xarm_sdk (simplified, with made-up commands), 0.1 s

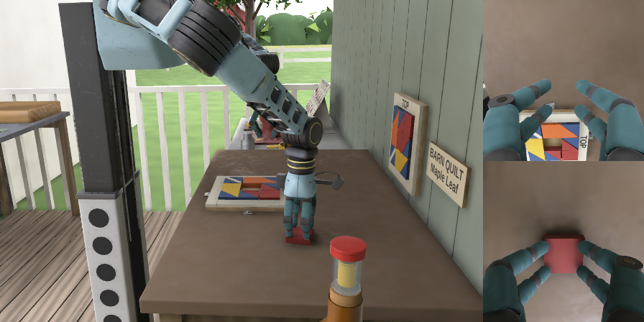R 422 -254 28, 0 0 -100, -23 -97 0, 34, tips 19 -25 130, 19 25 130, -19 25 130, -19 -25 130. L 339 237 131, 0 0 -100, 100 -4 0, 29, tips 18 23 131, 19 -23 131, -19 -23 131, -19 23 131. Base. Camera 365 -1113 446, -8 95 -29, 100 7 -3
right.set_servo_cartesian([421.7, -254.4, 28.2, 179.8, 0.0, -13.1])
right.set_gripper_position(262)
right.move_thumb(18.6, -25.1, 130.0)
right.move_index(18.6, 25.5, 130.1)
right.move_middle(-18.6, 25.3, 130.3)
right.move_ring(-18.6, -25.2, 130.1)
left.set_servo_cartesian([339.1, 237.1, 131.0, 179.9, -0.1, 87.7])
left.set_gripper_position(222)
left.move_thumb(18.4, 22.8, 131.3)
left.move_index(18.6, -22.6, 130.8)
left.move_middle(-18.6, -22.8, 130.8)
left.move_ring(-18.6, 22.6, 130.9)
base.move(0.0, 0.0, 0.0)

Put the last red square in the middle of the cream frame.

right.set_servo_cartesian([421.7, -254.1, 29.7, 179.8, 0.0, -13.1])
right.set_gripper_position(147)
right.move_thumb(18.6, -17.2, 129.0)
right.move_index(18.6, 11.4, 127.1)
right.move_middle(-18.6, 11.3, 127.3)
right.move_ring(-18.6, -11.3, 127.1)
left.set_servo_cartesian([339.5, 236.8, 131.0, 179.9, -0.1, 87.7])
left.set_gripper_position(223)
left.move_thumb(18.4, 22.6, 131.2)
left.move_index(18.6, -22.7, 130.8)
left.move_middle(-18.6, -22.8, 130.6)
left.move_ring(-18.6, 23.7, 130.7)
